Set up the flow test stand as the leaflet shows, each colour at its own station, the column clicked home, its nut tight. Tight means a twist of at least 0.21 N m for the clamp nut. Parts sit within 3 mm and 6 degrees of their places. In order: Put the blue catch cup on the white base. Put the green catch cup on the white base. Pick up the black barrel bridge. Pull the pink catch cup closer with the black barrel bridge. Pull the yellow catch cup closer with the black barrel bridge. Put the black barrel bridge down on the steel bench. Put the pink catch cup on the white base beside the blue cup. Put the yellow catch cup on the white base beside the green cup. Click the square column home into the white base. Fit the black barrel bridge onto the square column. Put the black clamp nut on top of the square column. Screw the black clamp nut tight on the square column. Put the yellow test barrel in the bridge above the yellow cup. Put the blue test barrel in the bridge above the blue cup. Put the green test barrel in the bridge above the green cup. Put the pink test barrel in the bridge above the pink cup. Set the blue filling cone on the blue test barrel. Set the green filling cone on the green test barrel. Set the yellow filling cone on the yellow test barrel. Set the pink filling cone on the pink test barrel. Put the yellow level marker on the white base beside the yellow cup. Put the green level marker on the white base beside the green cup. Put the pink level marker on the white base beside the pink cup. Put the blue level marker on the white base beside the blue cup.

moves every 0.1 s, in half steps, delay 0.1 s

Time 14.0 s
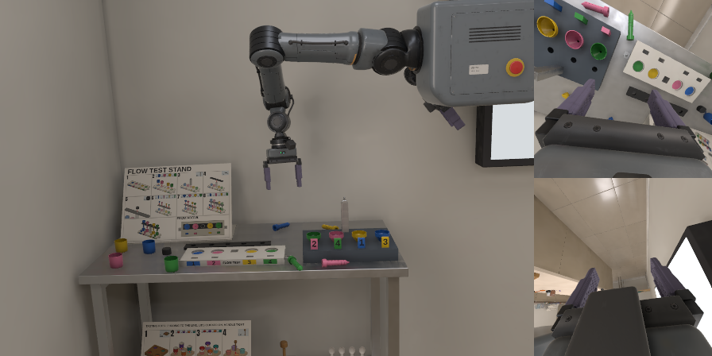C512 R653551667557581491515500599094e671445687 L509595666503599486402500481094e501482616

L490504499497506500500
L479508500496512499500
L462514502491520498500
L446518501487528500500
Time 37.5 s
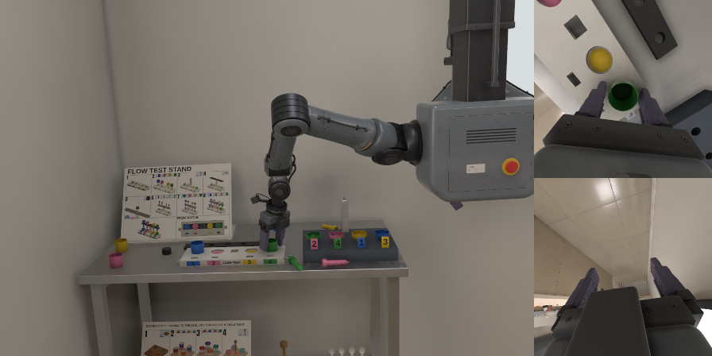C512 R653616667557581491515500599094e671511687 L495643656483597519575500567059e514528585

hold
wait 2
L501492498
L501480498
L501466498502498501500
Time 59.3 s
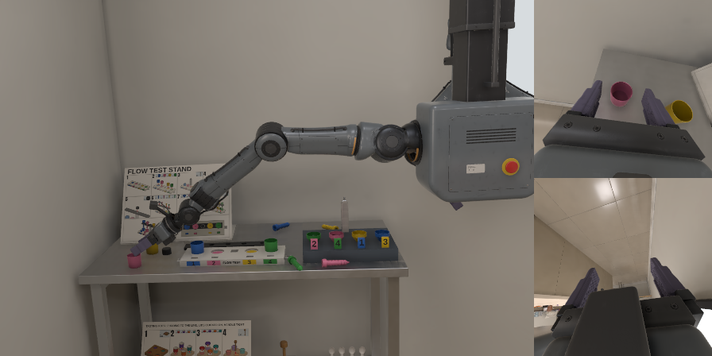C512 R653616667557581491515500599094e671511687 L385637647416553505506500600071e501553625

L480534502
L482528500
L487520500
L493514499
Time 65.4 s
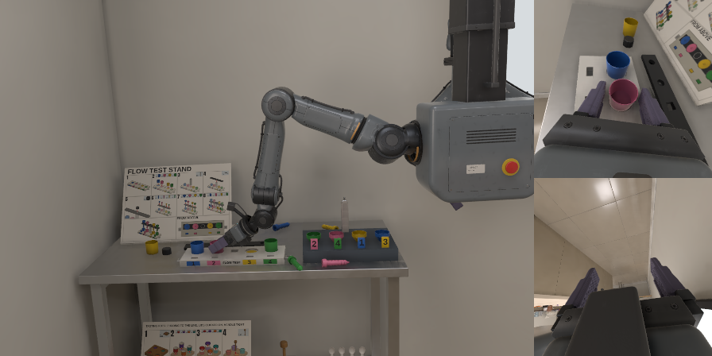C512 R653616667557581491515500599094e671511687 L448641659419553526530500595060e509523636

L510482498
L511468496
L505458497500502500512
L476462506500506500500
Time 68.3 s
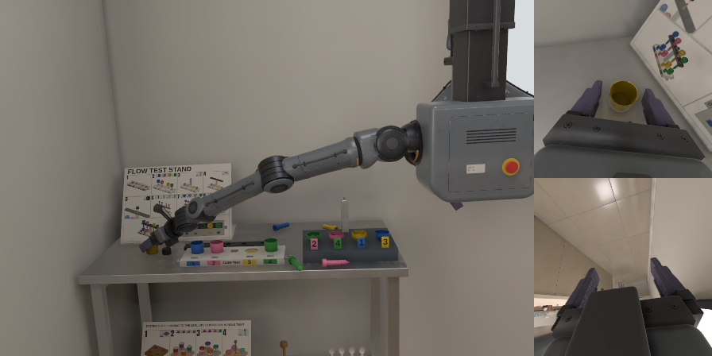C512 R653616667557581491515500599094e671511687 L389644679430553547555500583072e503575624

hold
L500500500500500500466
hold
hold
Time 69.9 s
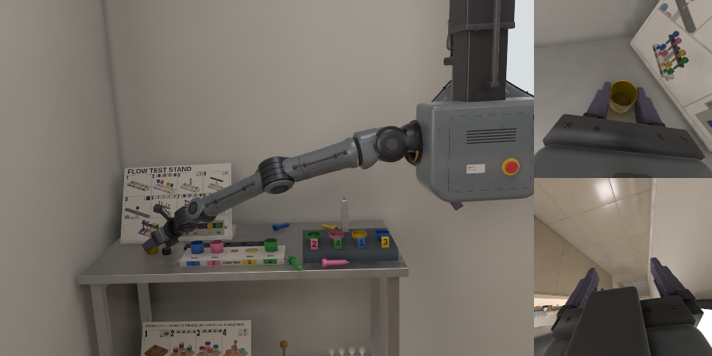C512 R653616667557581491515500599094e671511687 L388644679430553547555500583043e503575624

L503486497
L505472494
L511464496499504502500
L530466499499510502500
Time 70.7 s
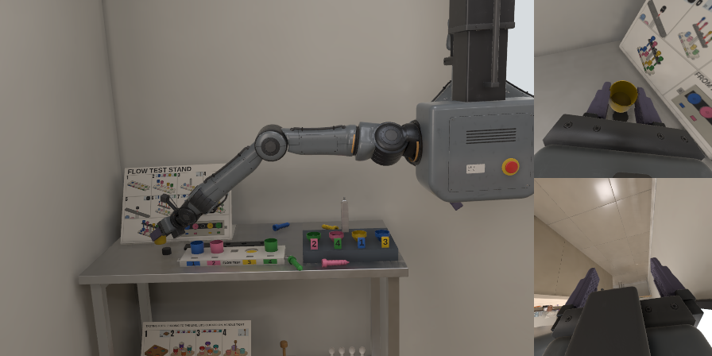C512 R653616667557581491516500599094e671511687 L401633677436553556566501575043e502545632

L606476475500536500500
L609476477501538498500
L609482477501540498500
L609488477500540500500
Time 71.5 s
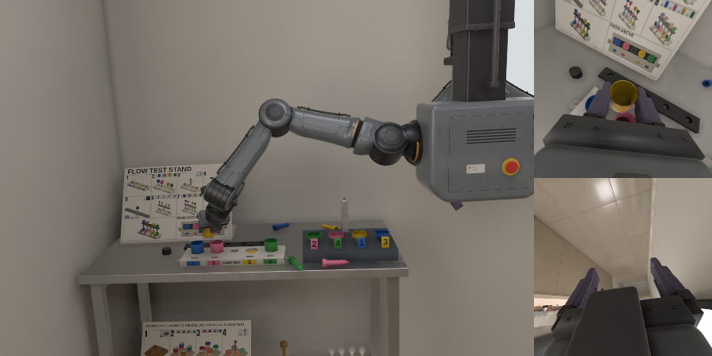C512 R653616667557581491515500599094e671511687 L448627666474554580595500531043e505532632

L613510475502540501500e498494459
L606518477503538500500e497500461
L592532479501534498500e494512461
L573540486500526500500e493520465
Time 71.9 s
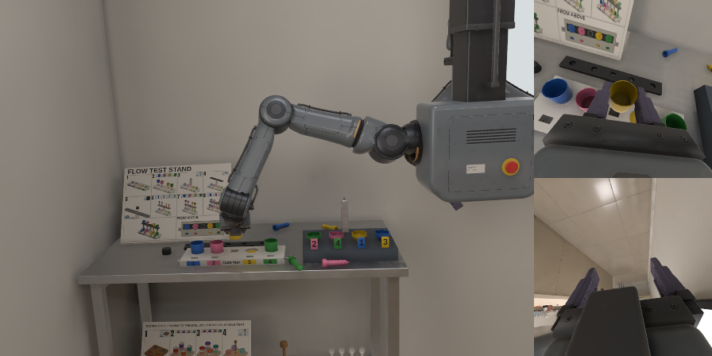C512 R653616667557581491515500599094e671511687 L469628661494554584600500507043e505531626

L545538494500516500500e494522474
L520528498500508500500e495518478
L504514501500504500500
hold
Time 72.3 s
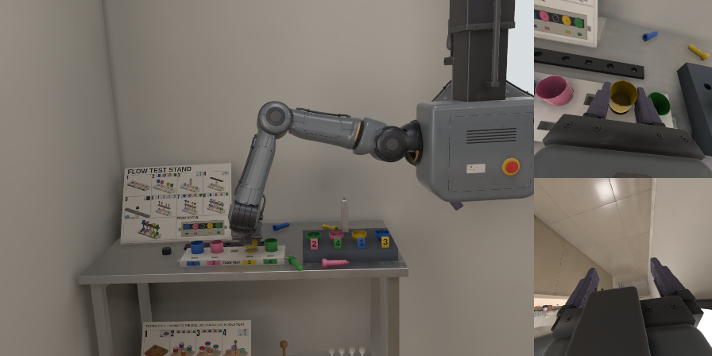C512 R653616667557581491515500599094e671511687 L479636659505553584600500494043e503535620

L500502500
hold
hold
L500504500
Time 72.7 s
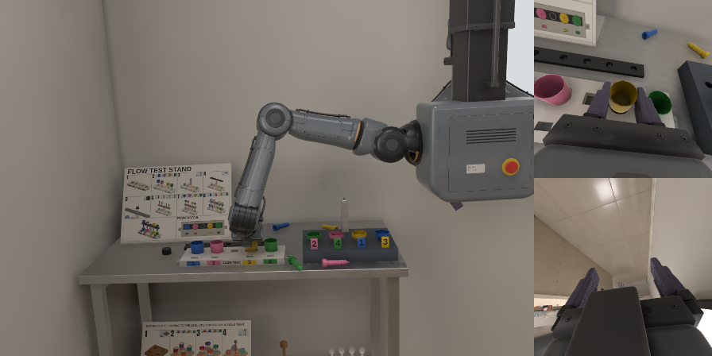C512 R653616667557581491515500599094e671511687 L480637659505553584600500493043e503535620

L500508500e499504492
L500510500e499506486
L500510500e499504489
L500510500e499504492
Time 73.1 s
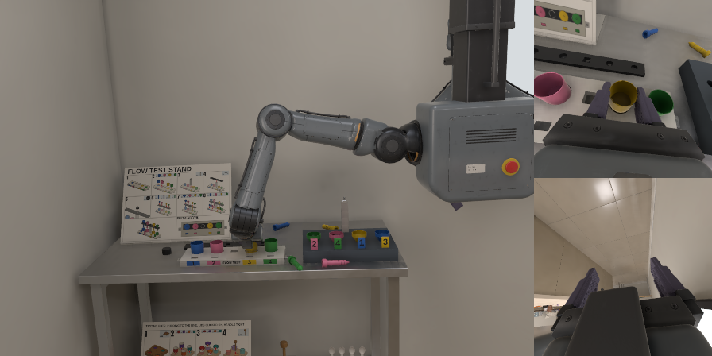C512 R653616667557581491515500599094e671511687 L479638659505553584600500493043e503536618

L500510500e499506492
L500510500e501502493
L500508500e499504492
hold
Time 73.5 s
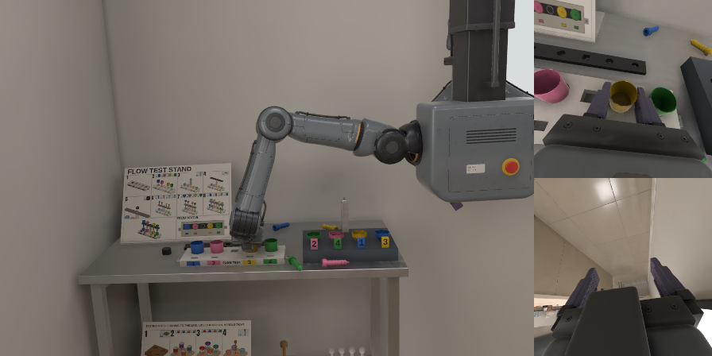C512 R653616667557581491515500599094e671511687 L479640659505553584600500493043e503537616

hold
hold
L500500500
hold
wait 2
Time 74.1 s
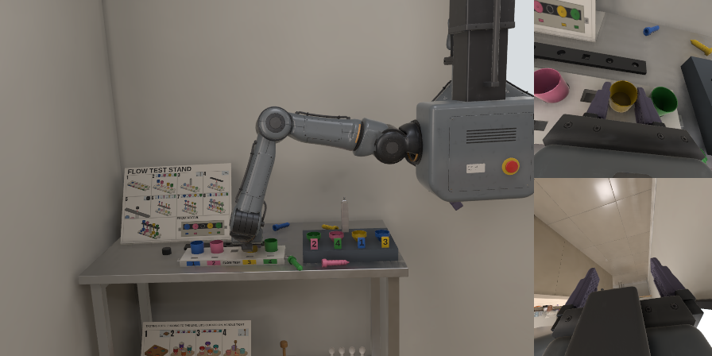C512 R653616667557581491515500599094e671511687 L479640659505553584600500493043e503537616

hold
L500500500500500500516
hold
hold
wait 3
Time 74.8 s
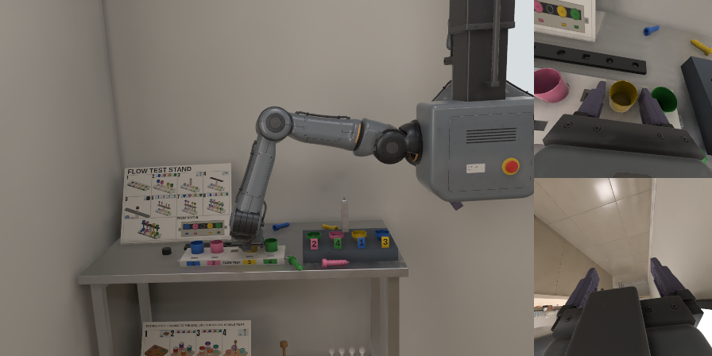C512 R653616667557581491515500599094e671511687 L479640659505553584600500493059e503537616

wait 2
L501494496
L499486489e503488490
L497474482e507476482
L498466477e511468478
L498468480e511470481
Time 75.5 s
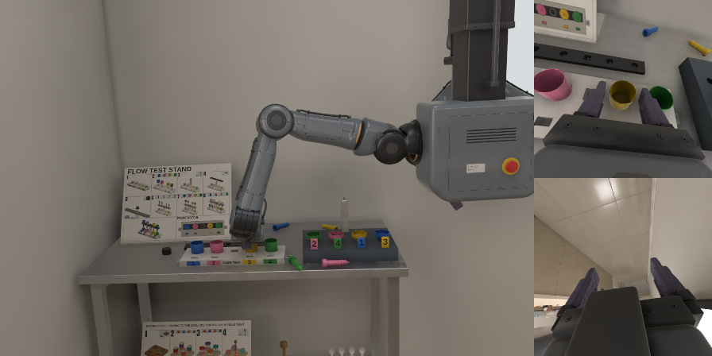C512 R653616667557581491515500599094e671511688 L479636656505553584600500494059e505532612

L500478487e509478487
L500490494
hold
L500500500
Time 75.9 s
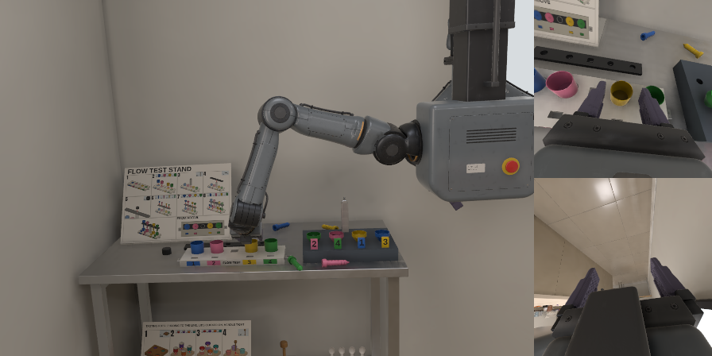C512 R653616667557581491515500599094e671511688 L479632654505553584600500494059e506530611

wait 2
R500498500
R500492500e500492500 L500502500e497498500
R500488500e500486500 Le496498502
R500484500e500484500 Le496498502
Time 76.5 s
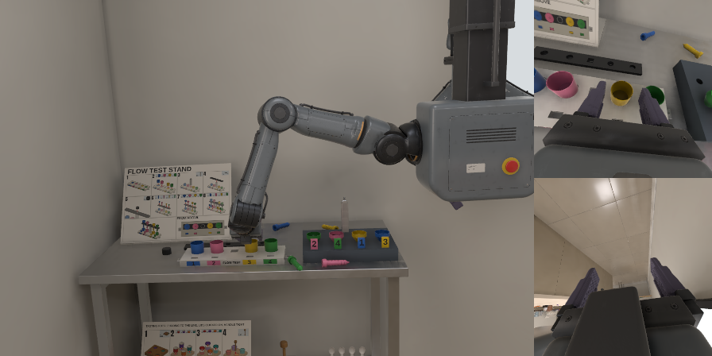C512 R653615667557581491515500599094e671509687 L479632654505553584600500493059e505530611

R500480500e500480500 Le495498503
R500474500e500474500 Le492498503
R500470500e499470502 Le492498503
R500466500e500466500 Le492498503
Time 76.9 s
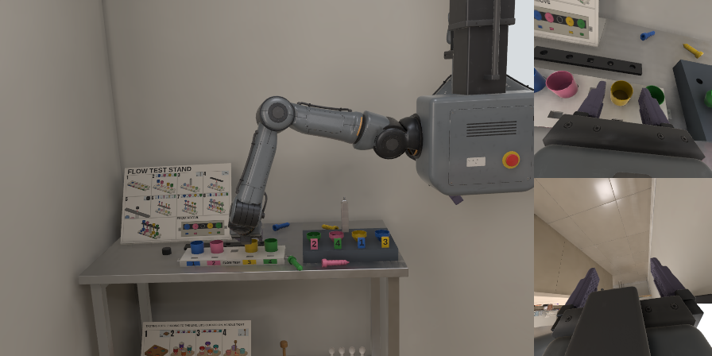C512 R653610667557581491515500599094e671504688 L479632654506553584600500493059e504529611

R500464500e500464500 Le492498506
R500462500e500462500 Le492500506
R500460500e500460500 L500502500e494500508
R500458500e500458500 Le495502509
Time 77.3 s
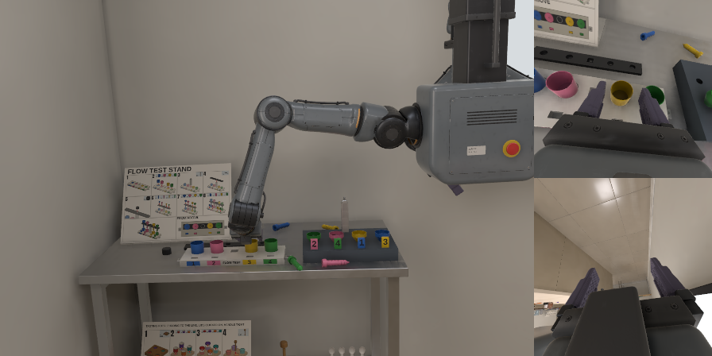C512 R653602667557581491515500599094e671495687 L479632654506553584600500493059e502529612

R500456500e500458500 Le494502510
R500456500e500456500 Le497502510
R500458500e500456500 Le498504512
R500458500e500458500 Le500504513
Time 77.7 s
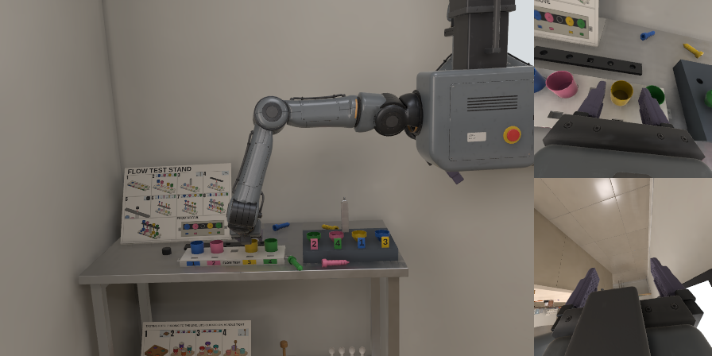C512 R653592667557581491515500599094e671486687 L479632654506553584600500493059e501530615

R500460500e500460500 Le501504511
R500462500e500462500 Le502506513
R500464500e499462502 Le501506511
R500468500e499466502 L500500500e503504508
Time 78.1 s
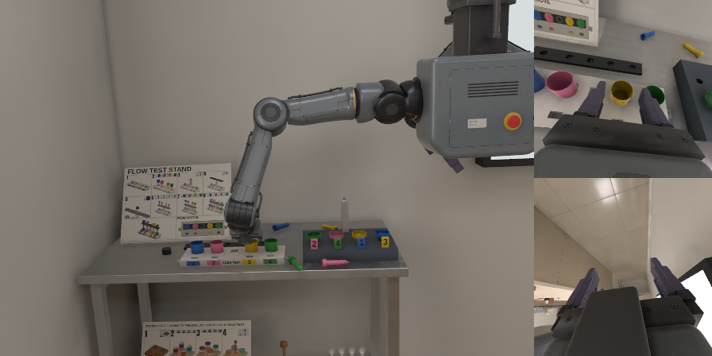C512 R653583667557581491515500599094e671477687 L479632654506553584600500493059e502532617

R500472500e499470502 Le505502504
R500476500e500476500 Le505502504
R500478500e500480500 L500498500e505500504
R500484500e500484500 Le503498503
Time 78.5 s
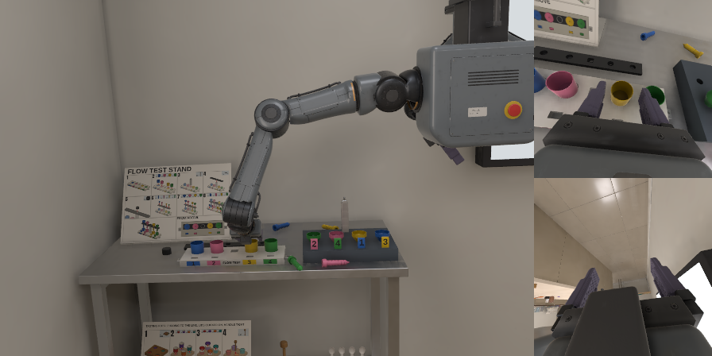C512 R653578667557581491515500599094e671472688 L479632654506553584600500493059e503533618

R500490500e500488500 L498498499
R500494500
hold
hold
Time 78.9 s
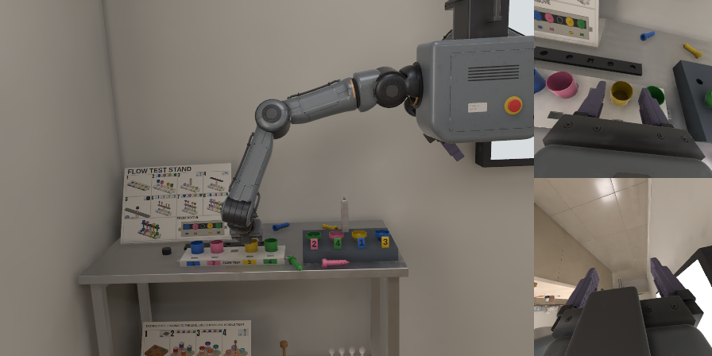C512 R653576667557581491515500599094e671470687 L479632654505553584600500493059e503533618

L500498500499500502493
L509492502496500502500
L520486507493500499500
L538478514484500500500
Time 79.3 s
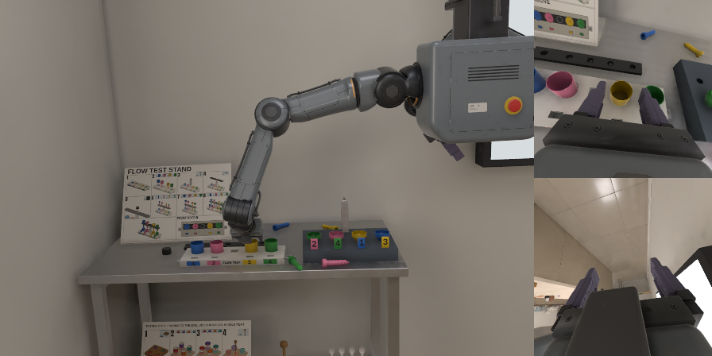C512 R653575667557581491515500599094e671470687 L480631654505555583600501494059e502527618

L559472524477500502500
L578468529473500501500e504374477
L591470533470500501500
L593470532467502501500
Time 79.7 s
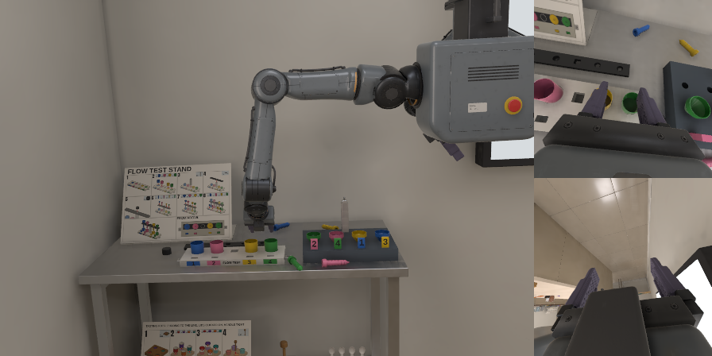C512 R653576667558581491515500599094e671470687 L494625659503568573600501495052e502501613

L592468534467502501500
L592470531466500500500
L592470531466500500500
L592468531467502501500
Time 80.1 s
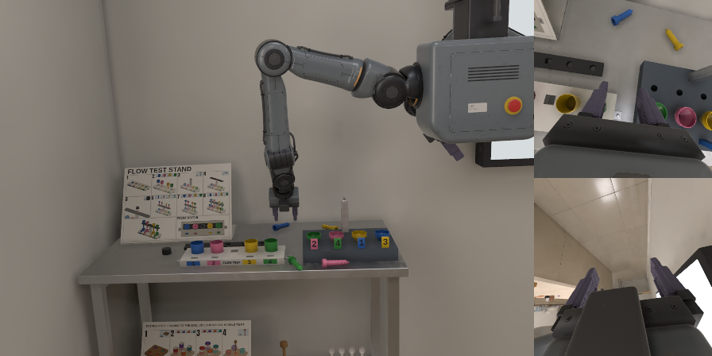C512 R653575667558581491515500599094e671470687 L515619667503584554600500494052e506485613

L592468531467500501500e506482502
L590470530467500501500e496506505
L590470530467500501500
L582472528469500502500
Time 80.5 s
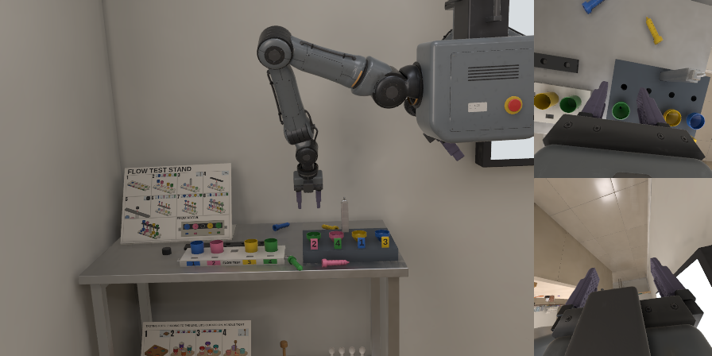C512 R653576667557581491515500599094e671470687 L535612673502594533600500494052e506486615

L573476525472500502500
L558482521477498502500
L536490513486498501500
L518498507492498501500
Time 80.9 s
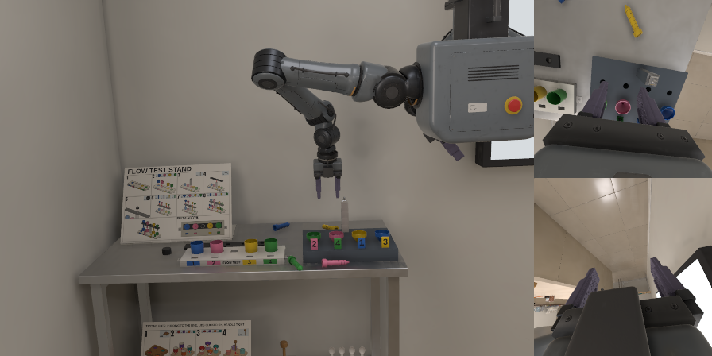C512 R653575667558581491515500599094e671470687 L549606679501599516600500493052e501504623

L512500505
L512500505496500499500
L513500503496500499500
L512500505496500499500
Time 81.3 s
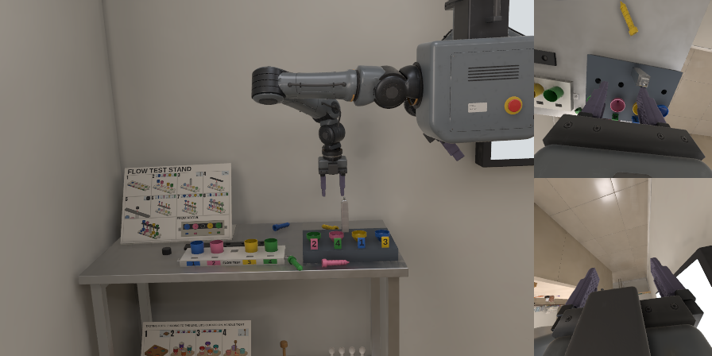C512 R653575667557581491515500599094e671470687 L552606679501599512600500494052e501512625

L510498503494500500500
L510498503
L510498503497500500500
L510498503496500502500
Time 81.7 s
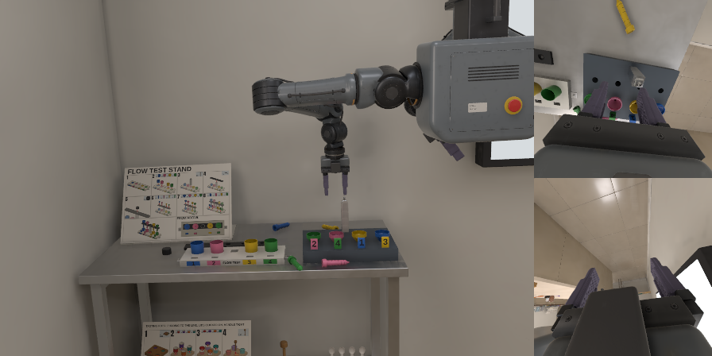C512 R653575667557581491515500599094e671470687 L554606680501600509600500494052e501519628

L512498505496500502500
L515500505496500499500e503520518
L513500503496500499500e502500523
L510498503497500500500e504490527
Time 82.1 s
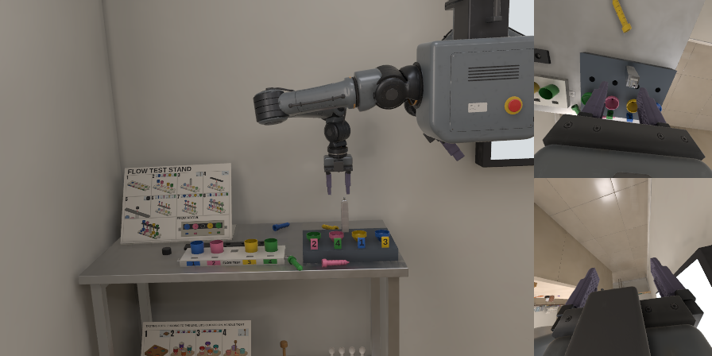C512 R653575667557581491515500599094e671470687 L557606681501600506600500494052e502524632

L512498505496500502500e502490531
L513496506494500500500e502490531
L515498505494500500500e504490532
L515498505494500500500e506488534
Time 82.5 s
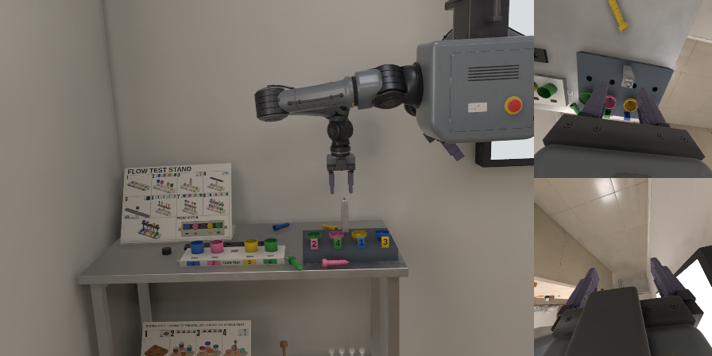C512 R653575667557581491515500599094e671470687 L560605682500600502600500494052e503522639

L512498505494500500500e505492528
Le504494517
hold
hold
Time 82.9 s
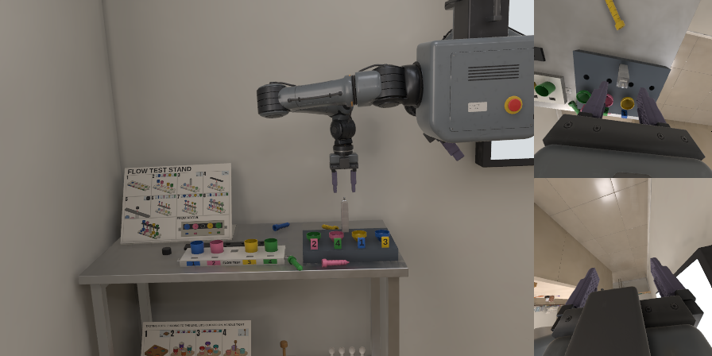C512 R653575667557581491515500599094e671470687 L562605683500600499600500494052e504521643

hold
L500510500
L500522500
L500538500
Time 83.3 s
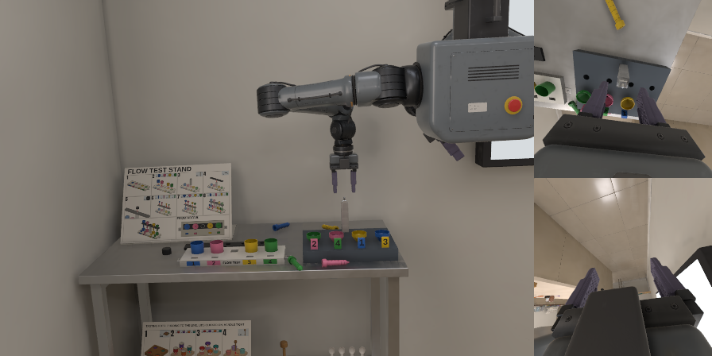C512 R653575667557581491515500599094e671470687 L561606683500600499600500494052e504522643

L500550500
L500554500
L500552500503500500500
L501544498
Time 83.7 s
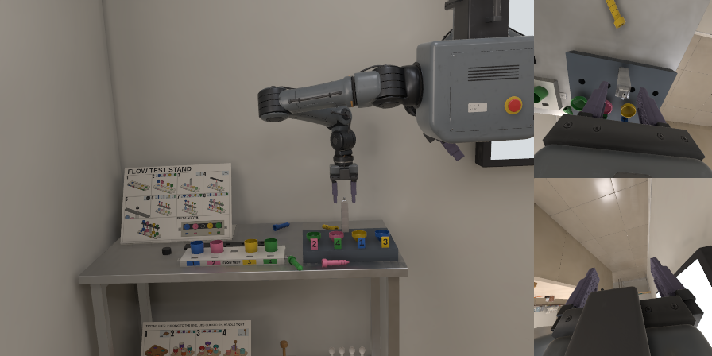C512 R653575667557581491515500599094e671470687 L562617683500600499600500494052e505525645

L500534500
L500524500
L500514500
L500506500
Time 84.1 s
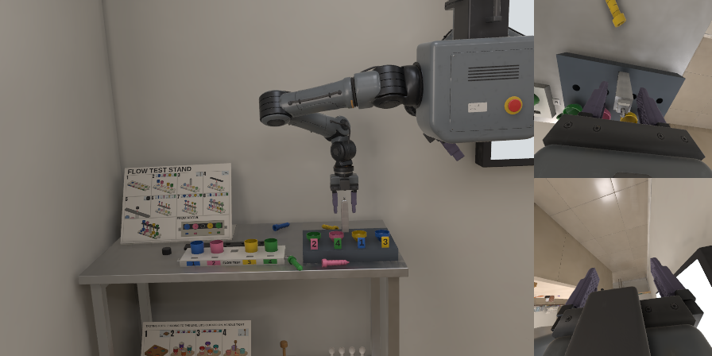C512 R653575667557581491515500599094e671470687 L561624683500600500600500494052e505527645

L500502500
hold
L500500500500500500460
L500500500500500500460
L500500500500500500460
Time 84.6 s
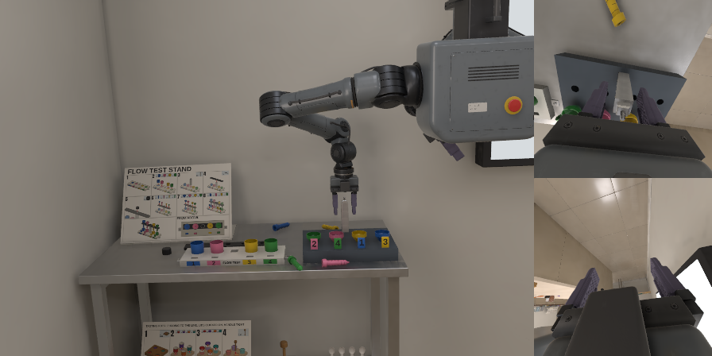C512 R653575667557581491515500599094e671470687 L562625683500600500600500494052e505528645

L500500500500500500460
L500500500500500500466
hold
hold
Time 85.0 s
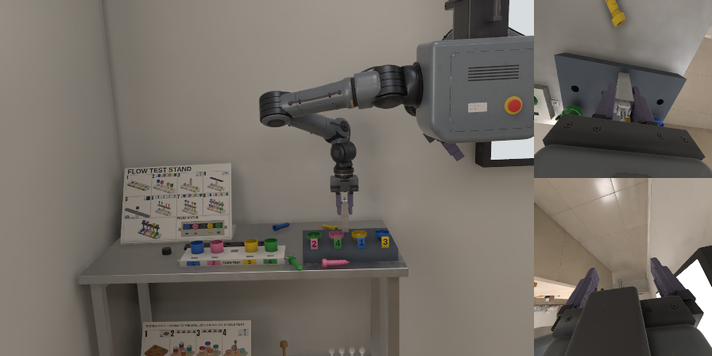C512 R653575667557581491515500599094e671470687 L562625683500600500600500494028e505528645

hold
L500494500
L500486500
L500474500
L500464500
L497458500
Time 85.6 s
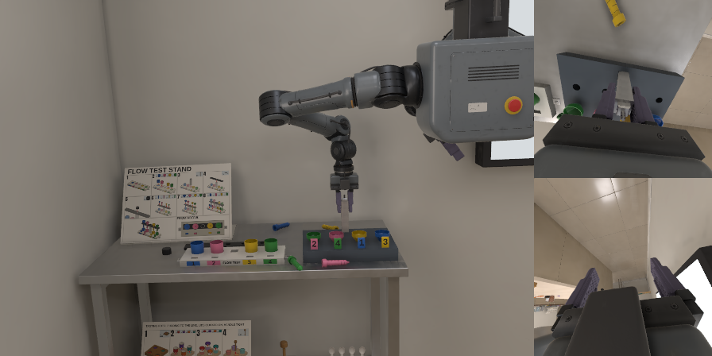C512 R653575667557581491515500599094e671470687 L562621682500600500600500494028e505526644

L490460499
L468468494
L444478486
L420488479
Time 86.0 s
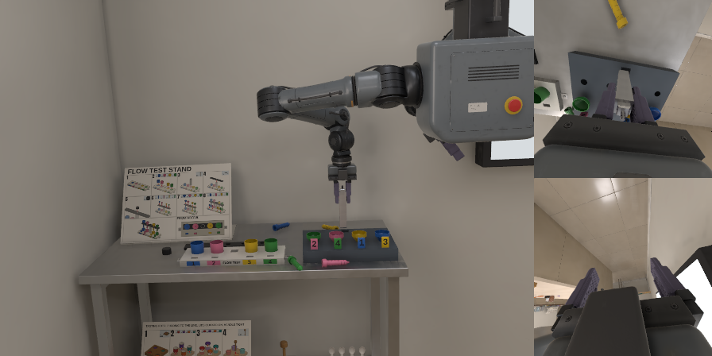C512 R654575667557581491515500599094e671470687 L557613682500600500600500494028e502521636

L404494474
L397496473
L396496474
L396496474e504478424
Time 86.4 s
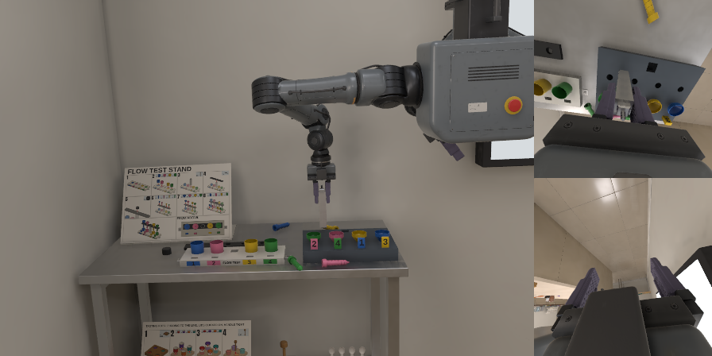C512 R653575667557581491515500599094e671470687 L536612676500600500600500494028e501513617

L396496474e509484437
L396496474
L394496473
L396496474
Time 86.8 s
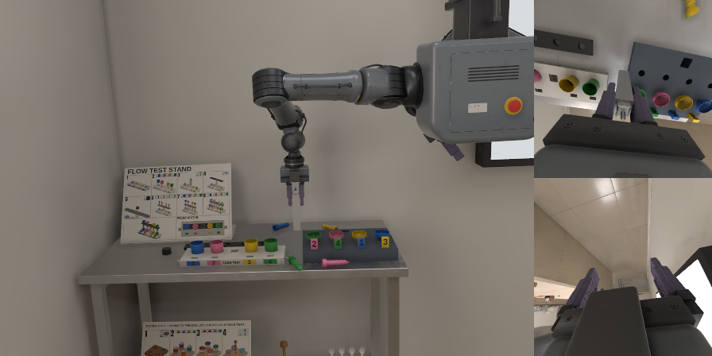C512 R653575667557581491515500599094e671470687 L513611670500600500600500494028e503508604

L396498474
L396498474
L396498474e502500491
L399502474e500506497
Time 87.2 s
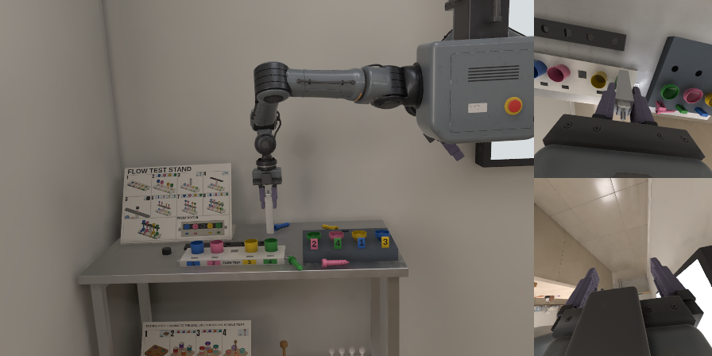C512 R653575667557581491515500599094e671470687 L490611664500600500600500494028e504507601

L403508475
L413524479
L431538483
L455538488
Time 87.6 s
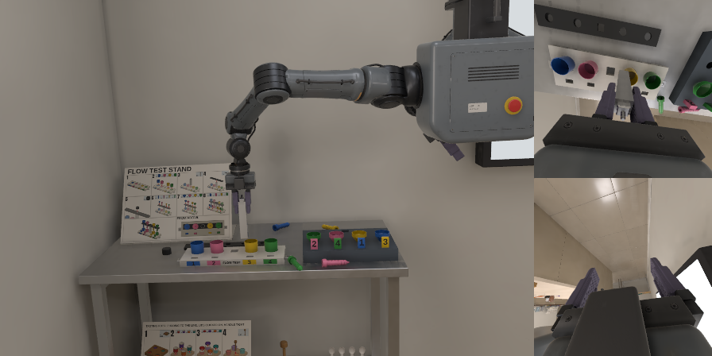C512 R653575667557581491515500599094e671470687 L470615659501600500600499494028e503508605

L474530494
L488516498
hold
hold
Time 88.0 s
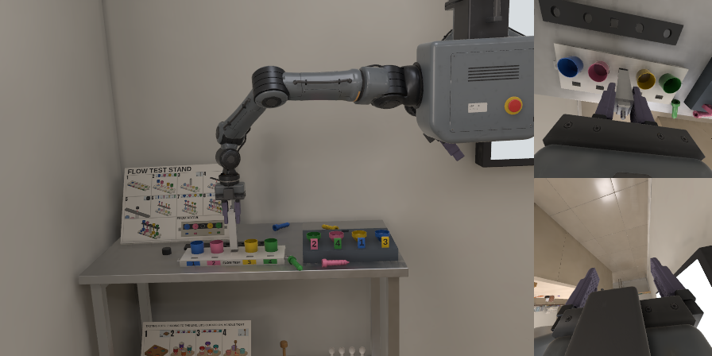C512 R653575667557581491515500599094e671470687 L465621658500600500600500494028e502510608

hold
hold
L500502500
L500508500
L500510500
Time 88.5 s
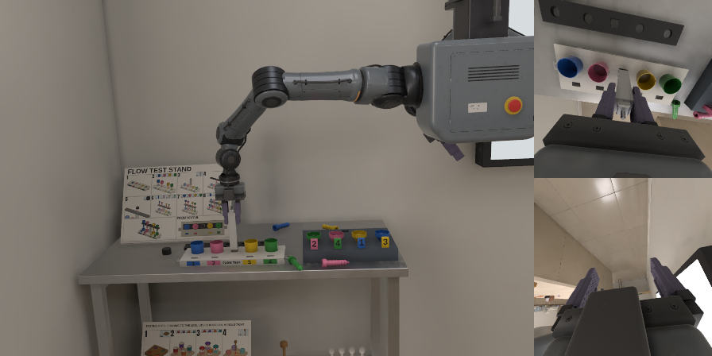C512 R653575667557581491515500599094e671470687 L465621658500600500600500494028e502510608

L500508500
L499508502
L499508502
L500508500
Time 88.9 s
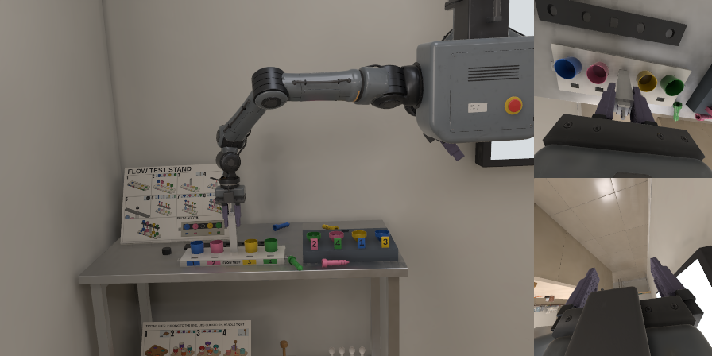C512 R653575667557581491515500599094e671470687 L465624658500600500600500494028e502511610

L501508498
L500508500
L500508500
L500510500
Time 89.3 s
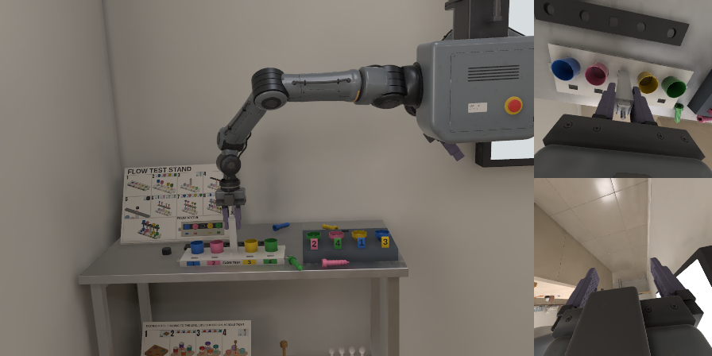C512 R653575667557581491515500599094e671470687 L465626658500600500600500494028e502511610

L498508499
L500498500
hold
hold
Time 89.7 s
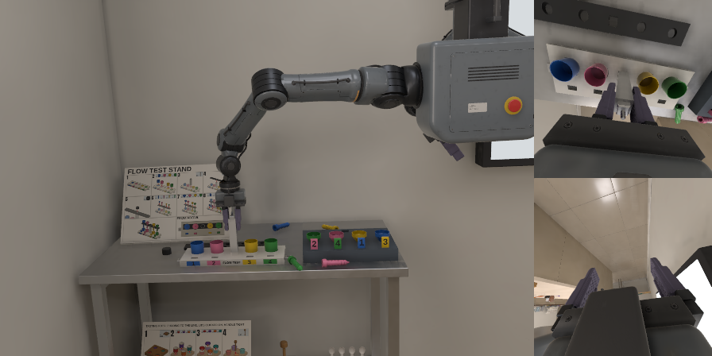C512 R653575667557581491515500599094e671470687 L465626658500600500600500494028e502511611

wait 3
L498502499
L498504499
L500506500
L500510500
